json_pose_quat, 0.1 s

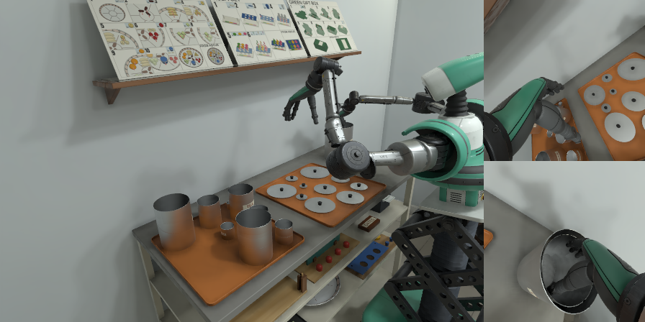R 646 -246 170, -10 -7 -99, 98 -18 -9, 96, tips 23 -2 126, 23 116 120, 5 112 126, -13 100 117, -19 34 62. L 446 341 395, 0 0 -100, -100 0 0, 96, tips 15 12 123, 21 -106 124, 4 -106 125, -13 -107 122, -28 -104 102. Base. Camera -227 1187 664, 73 -58 -37, -64 -76 -7
{"right": {"position": [0.646, -0.246, 0.170], "rotation": [0.007, -0.766, -0.640, 0.060], "gripper": 0.096, "thumb": [0.023, -0.002, 0.126], "index": [0.023, 0.116, 0.120], "middle": [0.005, 0.112, 0.126], "ring": [-0.013, 0.100, 0.117], "little": [-0.019, 0.034, 0.062]}, "left": {"position": [0.446, 0.341, 0.395], "rotation": [0.000, 0.707, -0.707, 0.001], "gripper": 0.096, "thumb": [0.015, 0.012, 0.123], "index": [0.021, -0.106, 0.124], "middle": [0.004, -0.106, 0.125], "ring": [-0.013, -0.107, 0.122], "little": [-0.028, -0.104, 0.102]}, "base": [0.000, 0.000, 0.000]}

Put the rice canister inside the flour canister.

{"right": {"position": [0.647, -0.244, 0.169], "rotation": [0.006, -0.766, -0.641, 0.060], "thumb": [0.025, -0.032, 0.113], "index": [0.022, 0.124, 0.115], "middle": [0.004, 0.128, 0.119], "ring": [-0.013, 0.101, 0.117], "little": [-0.019, 0.034, 0.063]}, "left": {"position": [0.445, 0.341, 0.395]}}
